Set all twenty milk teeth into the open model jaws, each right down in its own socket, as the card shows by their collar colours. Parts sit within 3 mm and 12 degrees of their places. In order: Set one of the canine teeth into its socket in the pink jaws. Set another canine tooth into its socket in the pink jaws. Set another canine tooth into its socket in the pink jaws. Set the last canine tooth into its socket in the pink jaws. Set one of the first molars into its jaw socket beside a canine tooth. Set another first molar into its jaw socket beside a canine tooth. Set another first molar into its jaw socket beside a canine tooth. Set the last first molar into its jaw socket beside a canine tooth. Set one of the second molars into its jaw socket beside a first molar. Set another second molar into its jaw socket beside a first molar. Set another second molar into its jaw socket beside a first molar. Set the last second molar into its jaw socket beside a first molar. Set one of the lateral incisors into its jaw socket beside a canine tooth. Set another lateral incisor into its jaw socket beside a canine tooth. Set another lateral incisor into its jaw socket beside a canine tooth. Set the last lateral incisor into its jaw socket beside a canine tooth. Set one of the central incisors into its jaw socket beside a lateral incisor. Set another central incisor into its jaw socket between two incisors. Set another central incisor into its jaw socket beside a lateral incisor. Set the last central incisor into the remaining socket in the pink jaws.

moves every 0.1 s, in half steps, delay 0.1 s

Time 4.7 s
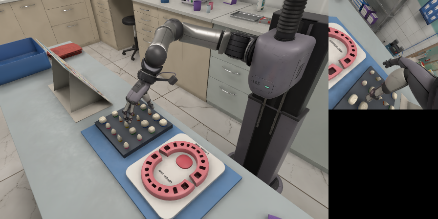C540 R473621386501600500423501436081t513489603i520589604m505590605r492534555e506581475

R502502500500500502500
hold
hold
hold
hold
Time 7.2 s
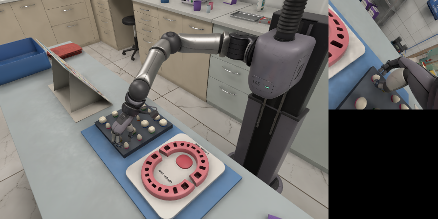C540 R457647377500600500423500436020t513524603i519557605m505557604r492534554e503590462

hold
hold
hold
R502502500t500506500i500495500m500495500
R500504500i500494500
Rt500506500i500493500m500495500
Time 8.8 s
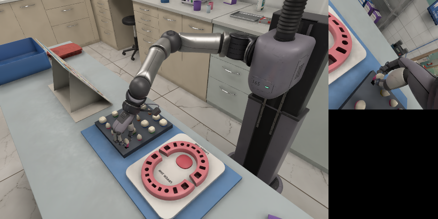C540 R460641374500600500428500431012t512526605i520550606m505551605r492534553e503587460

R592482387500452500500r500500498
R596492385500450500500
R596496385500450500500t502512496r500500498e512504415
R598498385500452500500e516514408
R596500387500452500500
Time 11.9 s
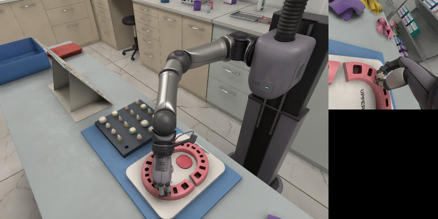C540 R495647330500600500485500401011t513527605i520550606m505551605r491536547e509594427

Rt501509497i499494498m500496498
R502496500t500503499i500498499m500499499
Rt500499500i500501500m500501500
R502492502t500498500i500502500m500502500
R502478502t500497500i500503500m500503500
R501462506500502500500t500496500i500504500m500504500
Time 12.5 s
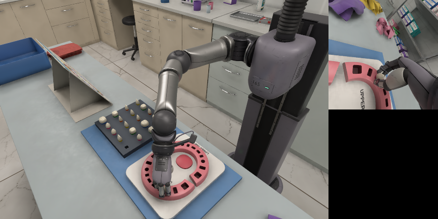C540 R495646330500600500485500401015t513524605i521551606m505552605r491536547e509594427

R489450531500514500500t500493500i499510500m500508500r500499504
R474448565500526500500t500495500e476462564
R457460600500538500500r500500505e469464595
R445476624500542500500r500499505e468476615
R440488634500546500500e475482623
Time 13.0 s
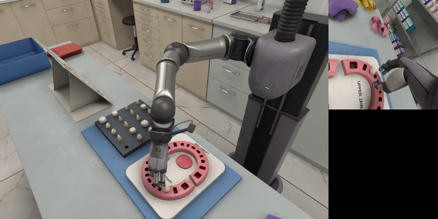C540 R491639338500600500474500403030t513518605i520561606m505560605r492535551e506588435

R440496636500546500500r500499503e483490620
R440498638502548500500i500499500e493490621
R440498638502548500500e501494618
R440504638502548500500e506504610
R442512632500546500500
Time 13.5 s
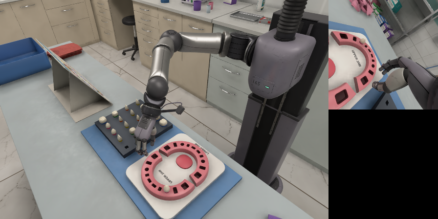C540 R479637365500600500445500416031t513517605i520561606m505561605r492534555e503586459

R450536613500542500500
R462556586502538500500
R477564552502526500500
R490558525
R499538508
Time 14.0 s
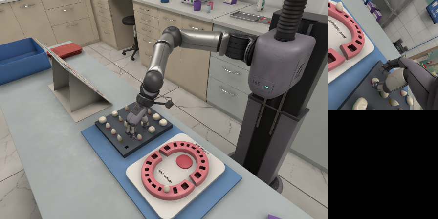C540 R470645386500600500424500435031t513517605i520561606m505561605r492534555e505588474

hold
R502506500
hold
hold
Rt500505500i500495500m500496500
R500502498t500506500i500494500m500495500
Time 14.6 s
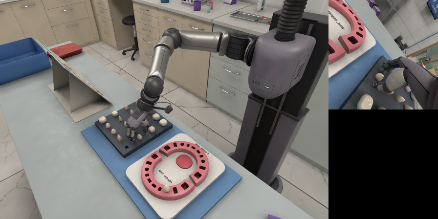C540 R469650387500600500423500436031t513517605i520561606m505561605r492534555e505590474

Rt500506500i500494500
Rt500505500i500494500m501495500
Rt500505500i500494500m501495500
R502496500t500505500i500493500m500495500
R502486500t499500500i500497500m500495500
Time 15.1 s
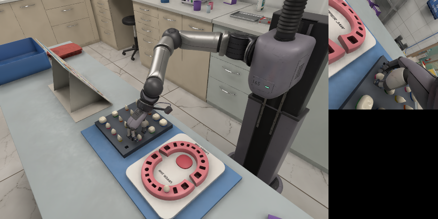C540 R469650387500600500423500436015t513525605i520552606m506554605r492534555e505590474

R502472498t500503499i500497499m500499500
R505454491500508500500t501508498i499496498m500498499
R508442481500518500500t501513496i499494498m500497498r500500497
R514440459500530500500t501515496i499493498m499495498
R518450438500538500500t501513496m499495498e489482429
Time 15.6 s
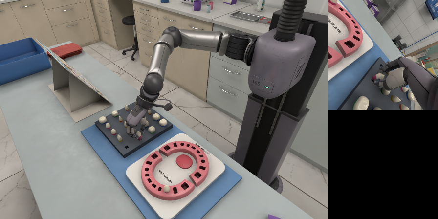C540 R469645386500600500421500439012t513526605i520550606m506551605r492534555e505588473

R523462422500544500500r500500498
R526476413500546500500t502510497r500500498
R526486409500546502500t502508498i498495498m500496498r500500498
R528492407500546502500t502509498i498494498r500500498
R528496407500548502500r500500498
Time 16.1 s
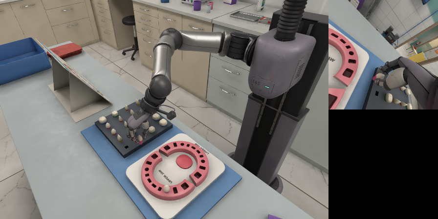C540 R473638372501600500407501463011t512527605i521549606m505552605r492534551e503584456

R528498409500548500500r500501498
R528504411500546500500t502511497r500501498e535508376
R527508419500542500500t502512496m500496498e538520388
R521516440500532502500t502513496i499493498m500495498r500501499e533524417
R513518463500522502500r500501499e523520448
